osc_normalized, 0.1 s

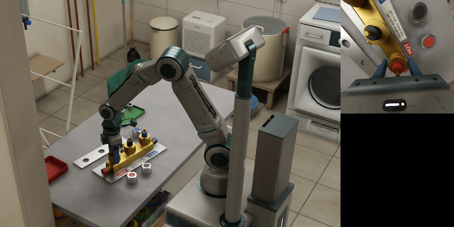R 478 114 69, -1 1 -100, -82 57 2, 56. Base. Camera -638 1404 1387, 46 -70 -55, -84 -55 0

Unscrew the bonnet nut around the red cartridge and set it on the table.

[0.000, 0.001, 0.000, -0.012, -0.007, 0.008, 0.70, 0.000, 0.000, 0.000]
